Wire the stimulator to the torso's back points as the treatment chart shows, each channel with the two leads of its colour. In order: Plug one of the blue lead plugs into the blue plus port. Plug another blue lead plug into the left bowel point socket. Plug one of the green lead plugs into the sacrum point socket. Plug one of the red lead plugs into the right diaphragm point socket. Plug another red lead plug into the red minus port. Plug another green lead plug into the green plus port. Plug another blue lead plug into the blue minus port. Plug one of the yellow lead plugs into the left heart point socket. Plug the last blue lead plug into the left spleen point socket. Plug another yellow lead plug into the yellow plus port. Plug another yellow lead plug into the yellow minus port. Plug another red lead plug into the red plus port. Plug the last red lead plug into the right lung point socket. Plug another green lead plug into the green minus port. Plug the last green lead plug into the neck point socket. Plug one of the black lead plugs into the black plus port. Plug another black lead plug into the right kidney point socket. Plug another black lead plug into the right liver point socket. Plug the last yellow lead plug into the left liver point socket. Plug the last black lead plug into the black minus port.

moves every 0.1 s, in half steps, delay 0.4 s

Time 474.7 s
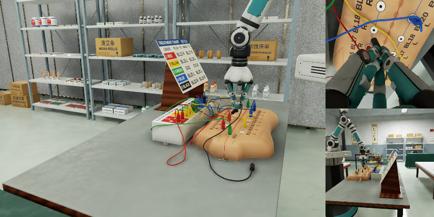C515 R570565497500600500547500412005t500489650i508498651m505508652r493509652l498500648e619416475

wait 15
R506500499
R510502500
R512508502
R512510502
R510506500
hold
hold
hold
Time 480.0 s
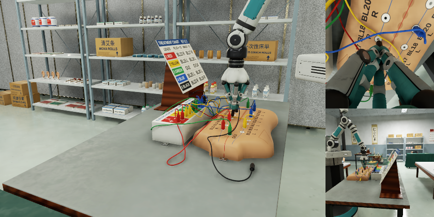C515 R567567503500600500547500412005t500489650i508497651m506508651r492508652l497499649e616418479

R504526498r512487492
R504528498
R504522498
R504522498t500515492i483506492m488485491r513487492l512504494
Rt500516491i482507490m487484489r514485490l513505492
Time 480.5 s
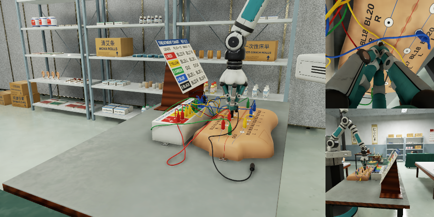C515 R567569504500600500547500412005t500489651i508497651m506507651r492506651l497499649e614420480

Rt500517491i480507490m486483489l514505492
Rt500518490i479508489m485481488r515483489l515506491
Rl515505491
Rt500519490i478508488m483480487r516482488l516506491
Rt500520489i477508487m482479486r517481487l517506489
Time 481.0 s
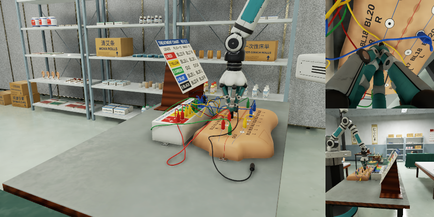C515 R566570504500600500547500412005t500489650i508497651m507508652r492506651l498499649e614421481

Rt500521488i475509486m481478484r517480485l519507488
Ri474509485m481477484r518479485l520508487
Rt500523486i473510483m480476482r518478483l521508486
Rt500524486i471511482m479475481r519477482l522509485
Rt500524485i470511481m478474480r520476481l524509484
Rt500525485i469512480m477473479r520475480l524509483
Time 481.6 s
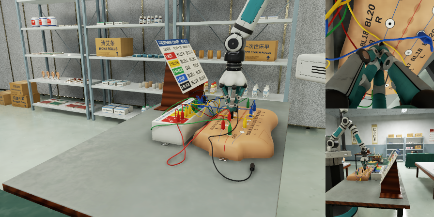C515 R566570504500600500547500412004t500488651i508496651m508507652r494505651l498498648e614421480

Rt500526484i467512479m476472478r521474479l526510482
Rt500527484i466512478m476471477r522473478l527510481
Rt500528482i465513476m475470475r522472476l528511479
Ri464513475m474470474r523471475l529511478
Rt500529481i463514474m473469473r524470474l530512477
Rt500530480i462514472m473468471r524469473l531512476
Rt500531480i461514471m472467470r525468472l532512475
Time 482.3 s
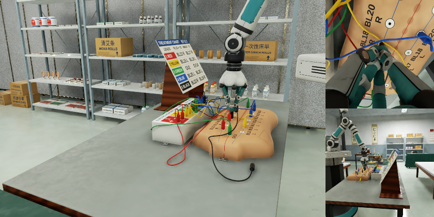C515 R566570504500600500547500412004t500489650i508496651m509506652r495505651l499498648e614421480

Rt500531479i460515470m471466468r525467470l533512473
Rt500532478i459515468m471465467r526466469l534513472
Rt500533477i458515467m470464466r527466468l534513471
Ri457516466m469463465r528465466l535513470
Rt500534476i456516464m469463463r528464465l536513469
Rt500535475i455516462m468462461r529463463l536513467
Rt500535474i454517461m468461460r529462461l537514466
Rt500536473i453517460m467461459r530461460l538514464
Rt500537472i452517458m467460457r530460458l539514463
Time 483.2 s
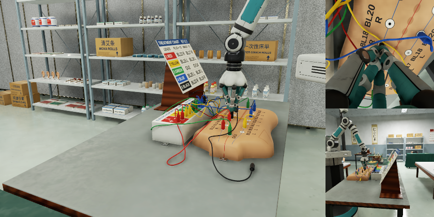C515 R566570504500600500547500412003t500489650i508496651m508506651r494506651l500499647e614421480

Ri451517457m466459456r531459457l540515462
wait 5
R507518498t500535474
R505516497t500531477i458515465m471466465r526465466l533512470
R505514497t500514489i479509484m484483483r513483484l512505488
R507508498t500495496i505500495m500506496r497506497l486497500
R507486498t500488498i511498495m504511495r494510495l480494499
R505454494t500491499m505513495r492514496l476493500
R504418483500506500500t500495500m504511495r494509498l483495501
R506398461500514500500m501507494r497504501l494498501
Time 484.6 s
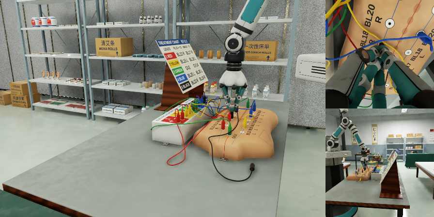C515 R566570504500600500547500412005t500488649i509496651m509507651r494506651l500499647e614421480

R501422429500518500500r500500501
R497456399498522499500
R495480383498524499500m499500500
R496494378500526500500m499499501
R498500379499526502500m498497502
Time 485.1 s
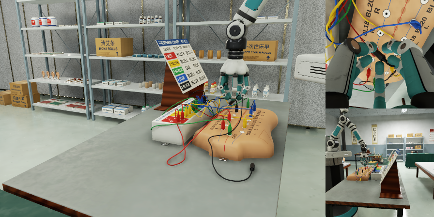C515 R567554498499600501541501409029t500479647i519494646m514520644r487518647l478493646e626410471

R499500378497524500500m498497502
R497498377497524500500m498496501
R497500377497526500500
R496500378497526500500m498497501
R496506381498524499500
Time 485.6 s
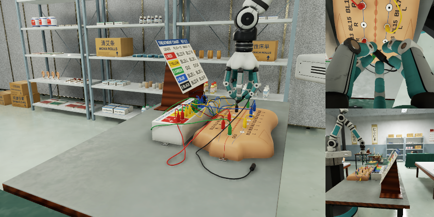C515 R565550463500600501517501401028t500479647i519494646m514520646r487517647l480493647e629408458

R497528389498524499500m499498501
R499556403497526500500
R498588439499526502500
R499608473499524502500
R501604493497524500500
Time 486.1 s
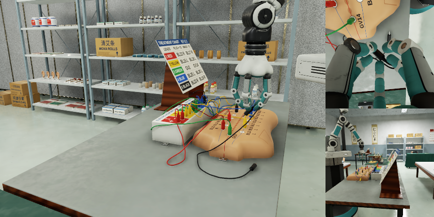C515 R564551434500600501496501400026t500479647i519494646m512517647r487517647l480493647e625410445

R503588500499524502500m500500499
R503566503499518502500
R502546501499510502500m500501499
R502524501499506502500m501501500
hold
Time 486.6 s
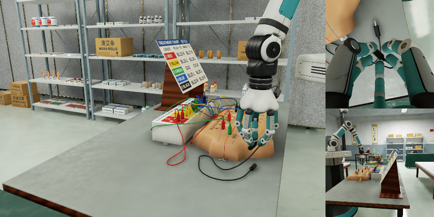C515 R564576422501600501472501404025t500479647i519494646m512516647r488517647l480493647e607424436

hold
Rm500501500
hold
Rm500501501
R500498503
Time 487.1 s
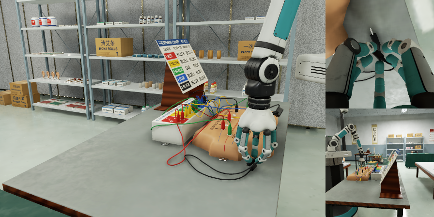C515 R564585422500600500465500406026t500479647i519494646m512516646r488517647l480493647e603428435

hold
hold
hold
Rt500488499
hold
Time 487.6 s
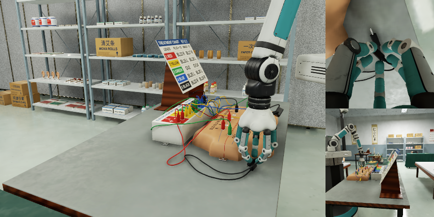C515 R564585422500600500465500406026t500479647i519494646m512517647r488517647l480493647e603428435

Rt500487499
Rt500489500
hold
hold
Rt500498500
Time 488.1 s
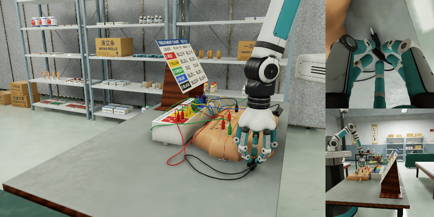C515 R564585422500600500465500406033t500469646i519494646m512517647r488517647l480493647e603428435

hold
hold
R500506503500510500500
R500512503500522500500
R500512503501526498500
R499512502503526500500
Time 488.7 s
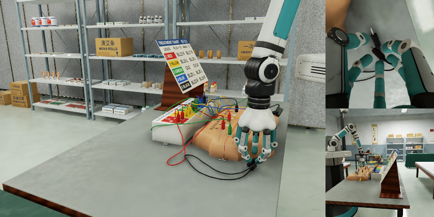C515 R564585422500600500465500406039t500459646i519494646m512517647r488517647l480493647e603428435

R500512503503526500500
R500512503500524500500
R500516503500514500500
R502522501
R502518501
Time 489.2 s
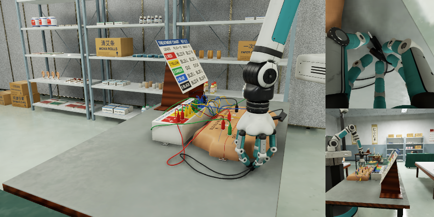C515 R563588423501600502445502417039t500459646i519494646m512517647r488517647l480493647e600431434

R502512501
R502506501
hold
R502500501l501500500
hold
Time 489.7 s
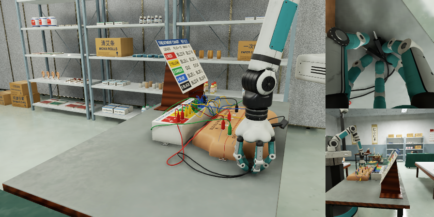C515 R563593423501600502440502420039t500459646i520494646m512518647r488517647l479493647e597435433

hold
R502492501499500502500
R502484501497500503500
R502472501
R503462503
R502454501
R502452501
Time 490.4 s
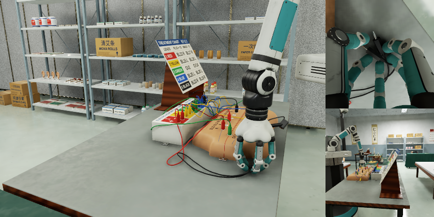C515 R563592423500600501440501420039t500459646i520494646m512518647r488517647l480493647e598434434

R502454501498500499500
R500460500
R502476501
R502490501
R502498501
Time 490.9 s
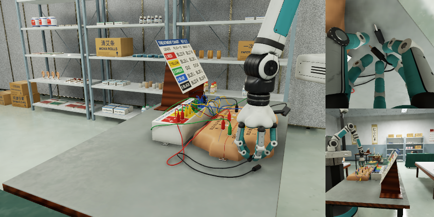C515 R563580423500600500440500420039t500459646i520494646m512518647r488517647l480493647e605425436

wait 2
R501498498
R489498488
R476498475
R460498460
R450498447
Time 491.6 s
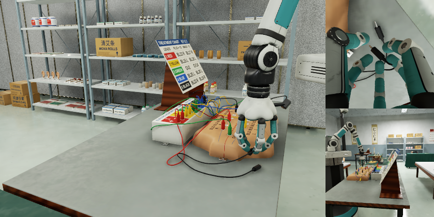C515 R563577423500600500440500420039t500459646i520494646m512518647r488517647l480493647e607423437

R444498442
R446498443
R445498445
R447504444
R454524449
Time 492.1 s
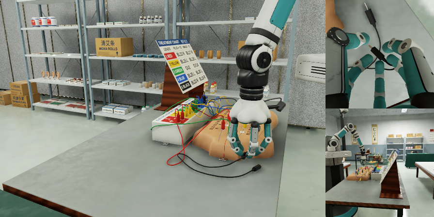C515 R553577413501600500439500420039t500459646i520494646m512518647r488517647l480493647e604429431

R463542457
R472548464
R480544474
R490530484
R495516491
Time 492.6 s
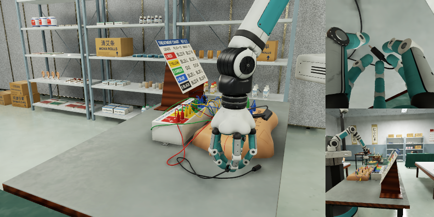C515 R538582396501600500440501420039t500459646i520494646m512518647r488517647l480493647e597441424

hold
R500500500
hold
hold
Rm505506499
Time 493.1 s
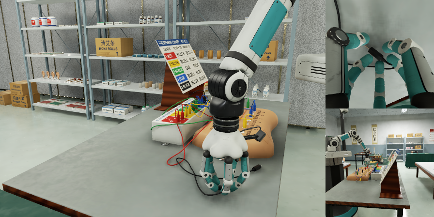C515 R534590392501600500439500420039t500459646i520494646m512518647r488517647l480493647e593448420

hold
Rm510514505
Rm510514504
Rm510514504
Rm510514502
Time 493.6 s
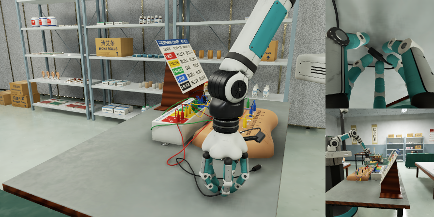C515 R534590392500600500440500420041t500459646i520494646m514519647r488517647l480493647e593448420

Rm511514501
Rm511514501
Rm511514500
Rm510515499
Rm510515497
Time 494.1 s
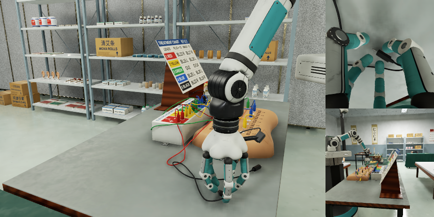C515 R534590392500600500440500420057t500459647i520494646m528538652r488517647l480493647e593448420

Rm510515496
Rm509513496
Rm507509497
Rm505506498
Rm504505499
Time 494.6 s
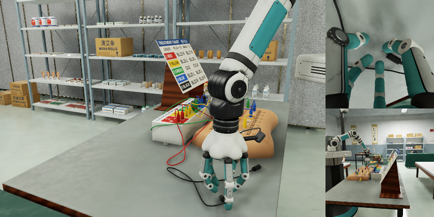C515 R534590392500600500440500420074t500459647i520494646m543559651r488517647l480493647e593448420

hold
hold
hold
R502488501
R502478501
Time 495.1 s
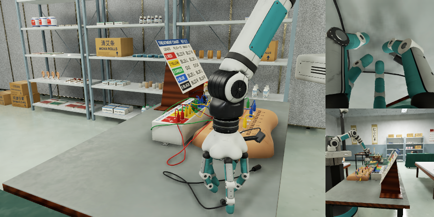C515 R534590392500600500440500420084t500459647i520494646m552572647r488517647l480493647e593448420

R502474501
R502476501
hold
hold
hold
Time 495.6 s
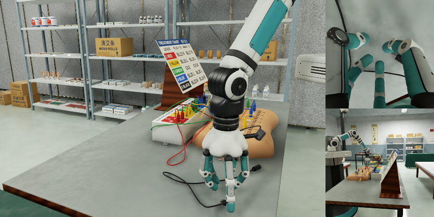C515 R534586392500600500440500420085t500459647i520494646m553573647r488517647l480493647e595446421

hold
Rt500514501m499499500
Rm489486505
Rt500514500m489486505
Rm489485505
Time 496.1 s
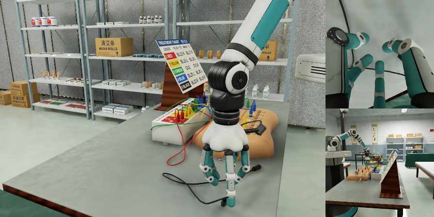C515 R534585391500600500440500420085t500459647i520494646m553573647r488517647l480493647e595445421

Rm490485503
Rm490485502
Rm489485501
Rm489485500
Rm489486499
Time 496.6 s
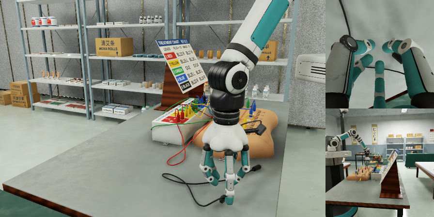C515 R534585391500600500440500420063t500475647i520494646m542558652r488517647l480493647e595445421

Rm489486498
Rm490486497
Rm490486496
Rm490486495
Rm491488496
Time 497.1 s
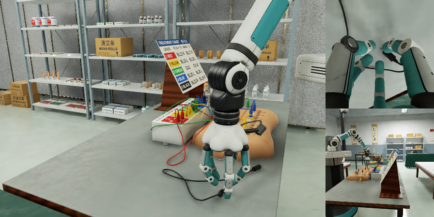C515 R534585391500600500440500420044t500475647i520494646m527537653r488517647l480493647e595445421

hold
hold
Rm499498499
hold
hold
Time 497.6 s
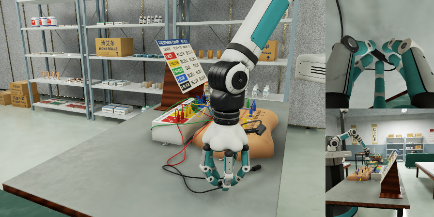C515 R534585391500600500440500420028t500475647i520494646m512517648r488517647l480493647e595445421

hold
Rt500510501i493502500r504494500l507502500
hold
Rt500510501i493502500r504494500l507502500
Rt500510499i493502500r505494500l507502500
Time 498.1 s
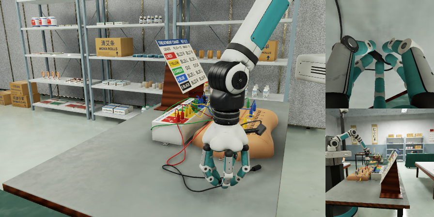C515 R534585391500600500440500420027t500475647i520494646m511515647r488517647l480493647e595445421

Ri493502499r505494499l507503499
Rt500510497i495502500
Rt500512495i494502499r504494499l504501499
Rt500508496i491502497m499500499r504492497
Rt500503498i488501495m498500499r504491497
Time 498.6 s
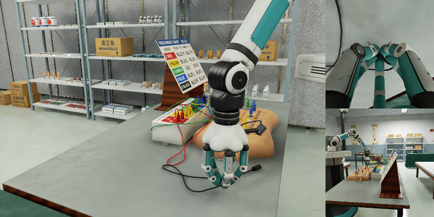C515 R534585391500600500440500420014t500488648i512496647m511515647r492512648l488496647e595445421

Rt500501499i485500493m498499498
Rt500501499i484499491
hold
Ri497501497m504506499
hold
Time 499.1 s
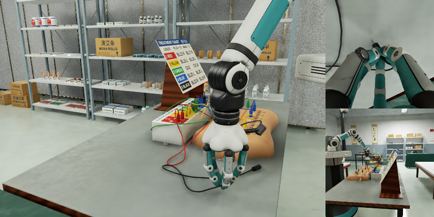C515 R534585391500600500440500420012t500491648i510498649m510515647r492511650l489498648e595445421

hold
Ri492502495m504506499
Ri488501494m505507500
Ri485501492m505508501
Ri485500493m506509502
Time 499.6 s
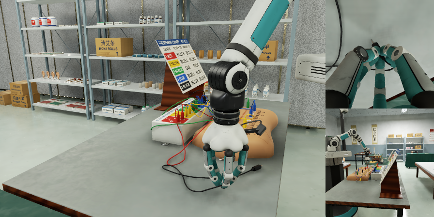C515 R534585391500600500440500420013t500490648i512497648m512517645r493511650l490498648e595445421

hold
hold
hold
Ri495500498m507509502
Ri493500497m510513505
